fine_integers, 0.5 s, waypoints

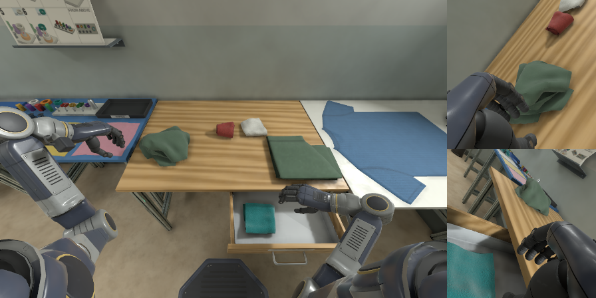R 341 -245 173, 18 36 -92, 39 83 40, 55, tips 15 12 124, 21 82 126, 4 81 125, -13 82 122, -28 84 110. L 460 366 354, 8 -4 -100, -90 42 -9, 30, tips 14 -25 124, 21 -69 125, 4 -69 125, -13 -70 122, -28 -72 109. Base. Head 0 49. Camera 111 1 756, 66 0 -75, 0 -100 0
34144,-24471,17333,6514,29141,6012,5460,1484,1201,12415,2081,8183,12563,405,8139,12518,-1270,8243,12190,-2779,8446,10967,46021,36589,35387,-16609,26066,-1199,2956,1448,-2453,12390,2108,-6924,12528,362,-6895,12488,-1265,-7002,12170,-2789,-7201,10938,0,0,0,17,8517

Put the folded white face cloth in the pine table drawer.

37289,-23543,21967,10316,27195,6253,5475,1490,1192,12416,2075,8225,12555,410,8141,12513,-1268,8264,12192,-2775,8465,10963,46023,36579,35392,-16611,26069,-1196,2977,1459,-2432,12392,2105,-6928,12526,365,-6900,12485,-1263,-7007,12167,-2790,-7217,10938,-1,3,4,6,8517
